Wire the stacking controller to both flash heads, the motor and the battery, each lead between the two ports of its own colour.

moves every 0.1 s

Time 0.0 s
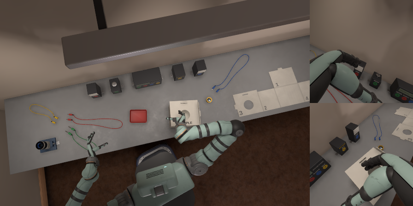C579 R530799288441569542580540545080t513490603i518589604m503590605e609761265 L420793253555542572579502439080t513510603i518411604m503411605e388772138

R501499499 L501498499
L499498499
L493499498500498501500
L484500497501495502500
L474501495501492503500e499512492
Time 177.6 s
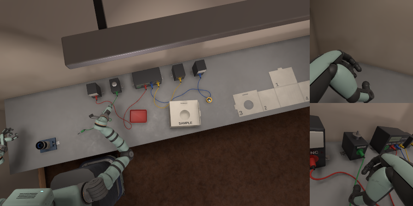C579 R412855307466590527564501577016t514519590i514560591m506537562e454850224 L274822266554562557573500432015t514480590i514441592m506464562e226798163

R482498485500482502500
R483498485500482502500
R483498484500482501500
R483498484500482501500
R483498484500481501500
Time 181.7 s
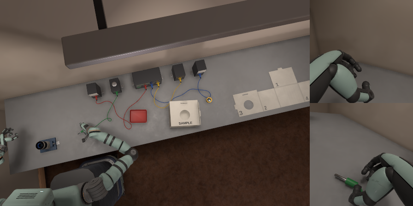C579 R367870270459587474446500584016t514519590i514560591m506537562e462842226 L274822266554562557573500432015t514480590i514441592m506464562e226798163

R497506497500499500500
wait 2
R500498499
R500499499t500503500i500498500
R500503499t501505500i501495500
R499506498
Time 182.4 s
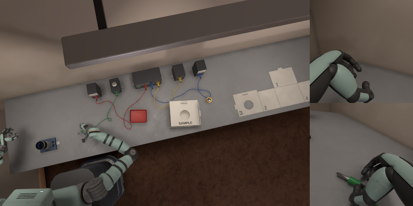C579 R365873269459587473445500583014t514521590i514558591m506537562e461843225 L274822266554562557573500432015t514480590i514441592m506464562e226798163

R499507498i501496500
R499507498i500496500
R500504498t500501500i500496501
Rt500502500i500496501
Rt500503500i500495500
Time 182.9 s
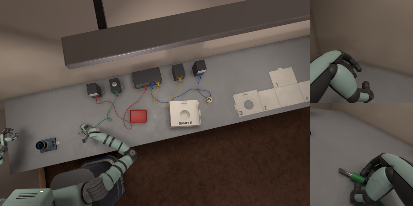C579 R365877269459587473445500583007t514524590i515552592m506537562e460845224 L274822266554562557573500432015t514480590i514441592m506464562e226798163

Rt500503500i501495500
Rt500502500i500499500
Rt500501498i500498498
R500498499500501499500t500506496i501493495m500500498
R500494499t502515492i503485490m500500497
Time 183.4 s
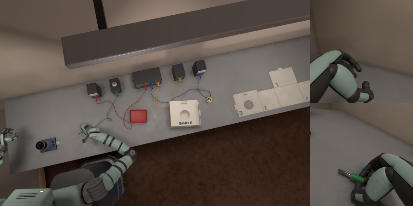C579 R365876269460587473445500584004t514526590i515549592m506537562e460845224 L274822266554562557573500432015t514480590i514441592m506464562e226798163

R500488499500501500500t503523486i505479484
R501481499500504501500t504525483i505478482m500500497
R501475499501508501500t504526482i505477481
R504474500501512500500i506476480m500500497
R508475502500515499500
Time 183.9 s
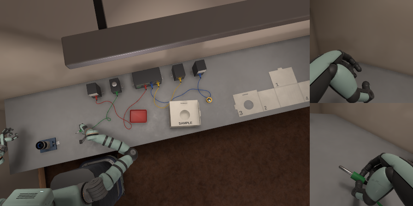C579 R365868269457588478453499588001t515528590i516548591m506537558e461842226 L274822266554562557573500432015t514480590i514441592m506464562e226798163

R514479505499517500500m500500497
R521485509500518500500
R528491512500518499500
R533495514500519499500m500500498
R535496515500519500500e511499488
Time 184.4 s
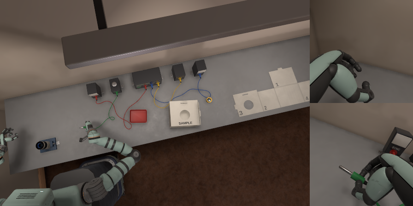C579 R378859275453588494489500599001t515529590i515548592m506537554e467839223 L274822266554562557573500432015t514480590i514441592m506464562e226798163

R535497515500518500500
R535497516500518499500
R534497516500519499500
R534497516500519499500
R535497516500519499500
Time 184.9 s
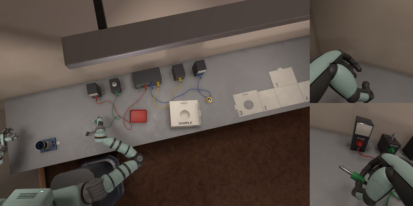C579 R395858284454588509521501598001t515529590i515548592m506537553e473837217 L274822266554562557573500432015t514480590i514441592m506464562e226798163

R535497516500519499500
R534497516500518499500
R534497516500518499500
R534497516500519499500
R534497516500519499500
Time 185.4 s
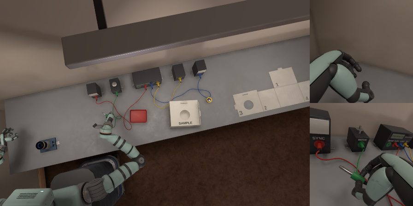C579 R417857295462589526557501582001t515529590i515548592m506537553e475836216 L274822266554562557573500432015t514480590i514441592m506464562e226798163

R533497516500519499500
R533496516500519499500
R534496516500519499500
R534497516500519499500
R533497516500518499500
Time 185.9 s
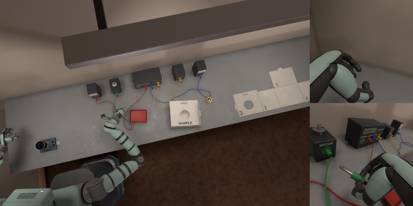C579 R436856305474589537583501556001t515529590i515548592m506537553e473835218 L274822266554562557573500432015t514480590i514441592m506464562e226798163

R533496517500518499500
R533496517500519499500e493496513
R531497515500518499500
R528497513501516499500
R521497510501512499500
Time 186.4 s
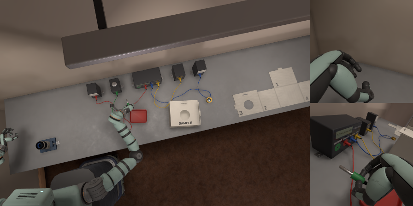C579 R453855314487590542596501528001t515529590i515548592m506537553e469834224 L274822266554562557573500432015t514480590i514441592m506464562e226798163

R515497507500508499500
R508498503500504499500
R502498501
hold
hold
hold
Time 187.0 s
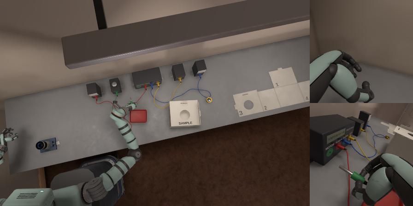C579 R459855317493590544598499518001t515529590i515548592m506537553e468833227 L274822266554562557573500432015t514480590i514441592m506464562e226798163

hold
B500498500
B501488500
B503473499
B504462499
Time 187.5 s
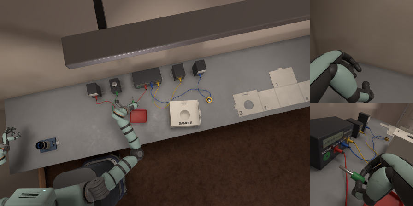C579 R462854318493590544598498518001t515529590i515548592m506537553e473833228 L278823267554561558573500432015t514480590i514441592m506464562e232798165

B504461499
B503469500
B501485500
hold
hold
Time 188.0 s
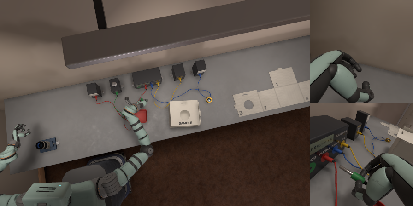C579 R478856323492590544598500518001t515529590i515548592m506537553e486834232 L294822272553562557573500432015t514480590i514441592m506464562e244798168

hold
hold
hold
hold
R500497498
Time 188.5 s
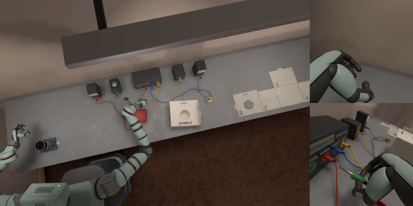C579 R477855323493590544598500518001t515529590i515548592m506537553e486833232 L293822272554562557573500432015t514480590i514441592m506464562e244798169

hold
hold
hold
hold
hold
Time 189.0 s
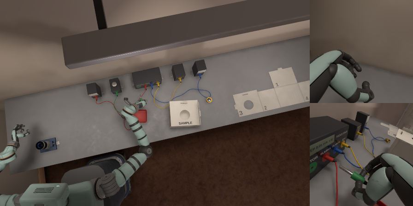C579 R477855322493590544598499518001t515529590i515548592m506537553e486833232 L292822271554562557573500432015t514480590i514441592m506464562e244798169

hold
hold
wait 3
R499502503499500500500
R498506508498499500500
R497511513497499499500
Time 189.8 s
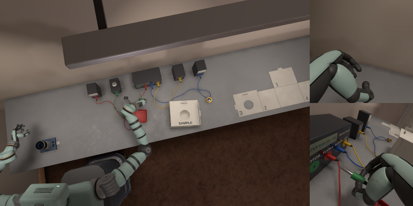C579 R476857324492590542598500518001t515529590i515548592m506537553e484833233 L292822271554562557573500432015t514480590i514441592m506464562e244798169

R497514517496499499500
R497515519496498499500
R496515520496498499500
R497512518497499499500
R497508515498499499500
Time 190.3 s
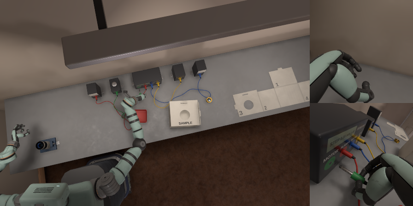C579 R474866335493594535598499521001t515529590i515548592m506537553e475832242 L292822271554562557573500432015t514480590i514441592m506464562e244798169

R498503510
R498500506
R499499503
hold
hold
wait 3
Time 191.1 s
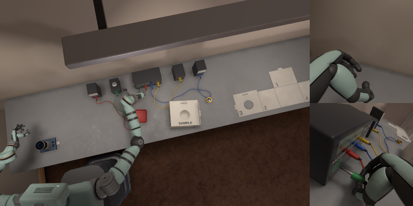C579 R474867339494594534598499521001t515529590i515548592m506537553e472831246 L292822271554562557573500432015t514480590i514441592m506464562e244798169

R500498500
R500497501
R500497503
R499498504
R499499502
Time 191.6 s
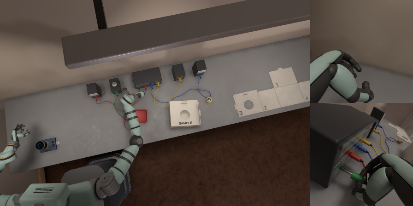C579 R473867340494594534598499521001t515529590i515548592m506537553e470830247 L292822271554562557573500432015t514480590i514441592m506464562e244798169

hold
R500498499
hold
hold
Rt504525482i506476478m500501499
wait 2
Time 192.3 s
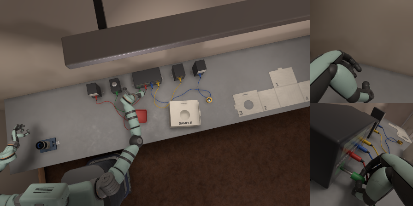C579 R473867341494594534598499521002t515529590i515548592m506538553e470830247 L292822271554562557573500432015t514480590i514441592m506464562e244798169

R499498503
R498498506
R497497507
R497497508
R496497508
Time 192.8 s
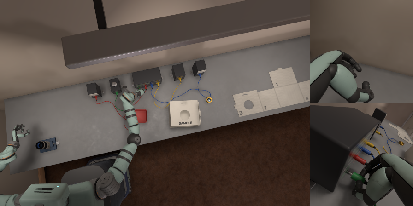C579 R473867344494594534598499521002t514529590i515548592m506538552e467828250 L292822271554562557573500432015t514480590i514441592m506464562e244798169

R495498506
R494498506
R494498508
R494498509
R494498509
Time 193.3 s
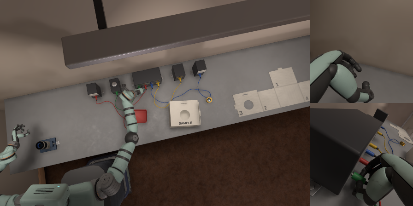C579 R472867347494594534598499521001t514529590i515548592m506538552e463826253 L293822271554562557573500432015t514480590i514441592m506464562e244798169

R495497506
hold
hold
hold
R496497501501499501500
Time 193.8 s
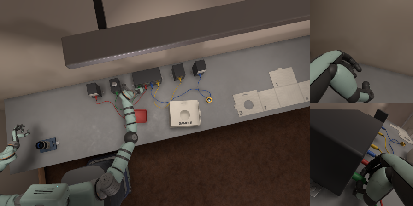C579 R472867348494594534598499521001t513529590i515549592m506538552e462825253 L292822271554562557573500432015t514480590i514441592m506464562e244798169

R498497499503499501500
R499497498503500501500
R500497497503500501500
R500497497
hold
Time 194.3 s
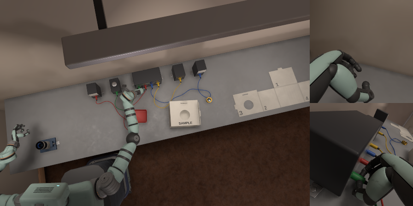C579 R472867347492592538598500521002t514529590i515548592m506538552e465827251 L292822272554562557573500432015t514480590i514441592m506464562e244798169

hold
Rt502514492i503485491
Rt499500500i500499500
Rt500499500i500501500
Rt500498500i500501500
Rt500498499i500501499
Rt500498499i500502499
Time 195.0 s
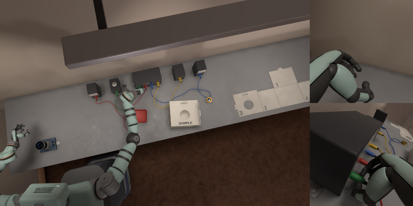C579 R472867347492592538598500521005t514526590i515551593m506538552e465827251 L292822271554562557573500432015t514480590i514441592m506464562e244798168

Rt500493500i499509499m500499504
Ri499511499m500498506
Ri499507500m500499507
Rm500500505
Ri500499500m499500504
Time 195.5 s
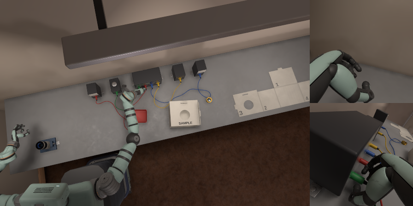C579 R472867347492592538598500521016t514520590i514560592m506536559e465827251 L292822271554562557573500432015t514480590i514441592m506464562e244798169

hold
R501497498m500500502
R501494496
R501489492
R502485488e513499493
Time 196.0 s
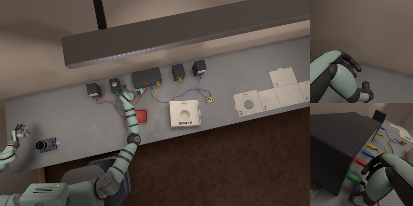C579 R472866346492592538598499521016t514519590i514559592m505536562e467828250 L292822271554562557573500432015t514480590i514441592m506464562e244798169

R504482482
R505480476500499500500
R506478472501497501500
R508476468502495502500
R509473465503492503500
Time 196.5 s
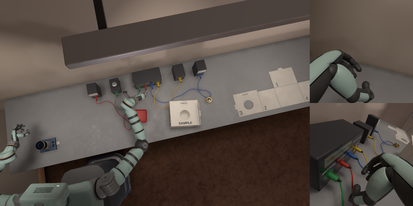C579 R475855334490591539597500524016t514519590i514559592m506537562e481829239 L292822271554562557573500432015t514480590i514441592m506464562e244798169

R510469463505488505500
R510467463505486506500
R509467464505486505500e534483461
R506472470505488504500
R504478477504491504500
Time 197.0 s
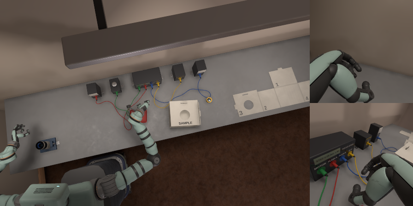C579 R479838314472585544588504547016t514519590i514559592m506537562e500823218 L292822271554562557573500432015t514480590i514441592m506464562e244798169

R503486486502494502500
R502493494
hold
hold
hold
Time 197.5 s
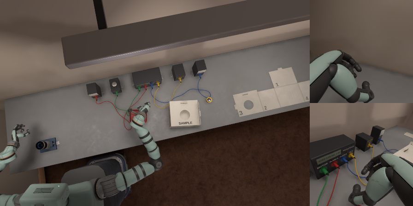C579 R480835310469584544585504552016t514519590i514559592m506537562e503822214 L292822271554562557573500432015t514480590i514441592m506464562e244798169

hold
hold
hold
hold
hold
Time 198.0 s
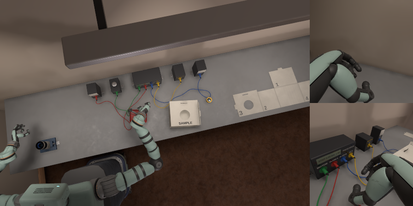C579 R480835310469584544585505552016t514519590i514559592m506537562e503822214 L292822271554562557573500432015t514480590i514441592m506464562e244798169

hold
hold
hold
hold
hold
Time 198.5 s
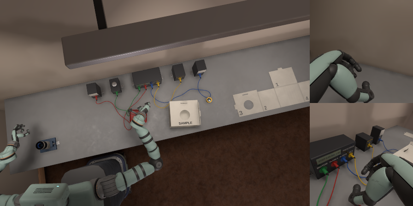C579 R480835310469584544585505552016t514519590i514559592m506537562e503822214 L292822271554562557573500432015t514480590i514441592m506464562e244798169

done
